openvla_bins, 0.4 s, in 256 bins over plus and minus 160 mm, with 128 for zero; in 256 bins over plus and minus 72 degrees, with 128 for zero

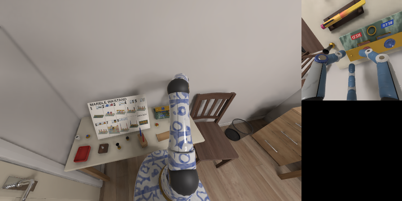R 239 38 907, 1 72 70, -75 -46 48, 40, tips 0 -26 147, 25 14 147, -24 14 147. Base. Camera 1598, 0 -71 -70

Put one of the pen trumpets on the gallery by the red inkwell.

185 146 130 129 102 102 47 128 131 127 127 127 127 130 127 127 128 128 128
